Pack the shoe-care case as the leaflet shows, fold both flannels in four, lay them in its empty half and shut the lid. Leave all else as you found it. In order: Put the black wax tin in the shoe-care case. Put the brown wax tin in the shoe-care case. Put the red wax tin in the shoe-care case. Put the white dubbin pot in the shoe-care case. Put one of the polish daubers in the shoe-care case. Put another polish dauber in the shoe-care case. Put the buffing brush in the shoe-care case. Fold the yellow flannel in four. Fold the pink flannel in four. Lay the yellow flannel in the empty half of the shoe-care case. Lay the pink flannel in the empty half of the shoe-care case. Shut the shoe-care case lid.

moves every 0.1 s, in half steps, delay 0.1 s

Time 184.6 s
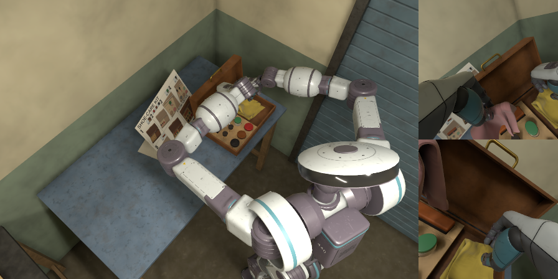C559 R549876548502600499423502564023t521536653i530579655m506580655e664790481 L515838508500600500571499430000t520454654i530436655m507437653e460789401

R513474490502500504500
R505492496
hold
hold
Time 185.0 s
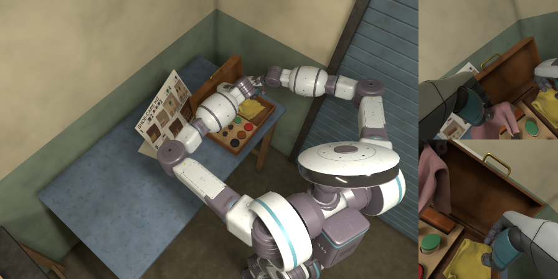C559 R552872546500600500423500564023t521536653i530579655m506580655e671788479 L515838508500600500571500430000t520454654i530436655m507437653e460789401

hold
hold
hold
hold
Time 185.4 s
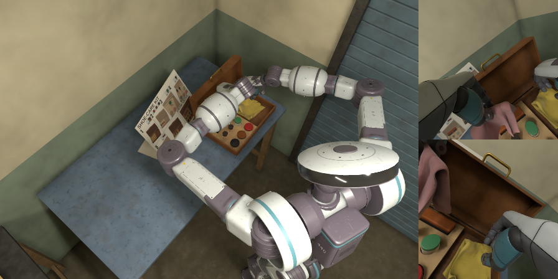C559 R551871546500600500423500564023t521536653i530579655m506580655e670788479 L515838508500600500571500430000t520454654i530436655m507437653e460789401

hold
hold
hold
hold
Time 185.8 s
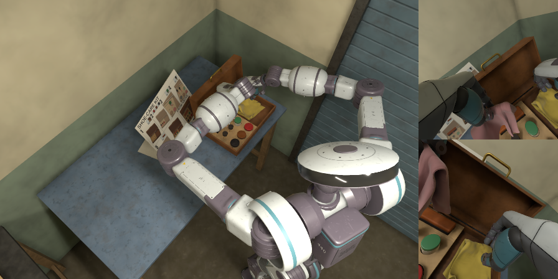C559 R551872546500600500423500564023t521536653i530579655m506580655e670788479 L515838508500600500571500430000t520454654i530436655m507437653e460789401

hold
hold
hold
hold
